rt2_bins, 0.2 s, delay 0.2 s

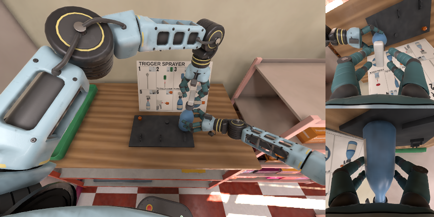R 526 -35 93, 30 89 -33, -95 32 0, 56, tips 18 -36 131, 19 37 131, -19 36 131, -19 -37 131. L 529 -27 269, 0 0 -100, 17 99 0, 35, tips 19 26 131, 19 -26 131, -19 -26 131, -19 25 131. Head 12 50. Camera 130 15 627, 63 13 -77, 21 -98 0

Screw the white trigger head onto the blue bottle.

0 128 128 128 128 128 128 160 128 128 128 128 128 128 128 128 128 128 128 128 128 128 126 128 128 57 194 128 124 127 128 134 127 128 133 127 128 122 127 128 128
